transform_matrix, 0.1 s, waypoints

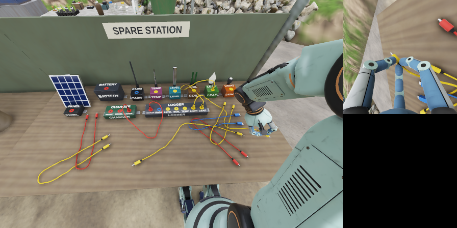R 283 -237 90, -29 -57 -77, 57 54 -61, 8, tips 0 -18 147, 9 3 144, -8 3 144. Base. Head -3 54. Camera 57 206 582, 58 -3 -81, -5 -100 0
matrix: -0.767 0.572 -0.290 0.283 0.620 0.545 -0.565 -0.237 -0.165 -0.614 -0.772 0.090; gripper: 0.008; thumb: 0.000 -0.018 0.147; index: 0.009 0.003 0.144; middle: -0.008 0.003 0.144
base: 0.000 0.000 0.000
head: -0.050 0.949

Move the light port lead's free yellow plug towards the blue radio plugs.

matrix: -0.930 0.265 -0.256 0.301 0.369 0.648 -0.667 -0.278 -0.011 -0.714 -0.700 0.050; gripper: 0.000; thumb: 0.000 -0.018 0.146; index: -0.004 0.001 0.138; middle: 0.004 0.002 0.138
head: -0.052 0.947
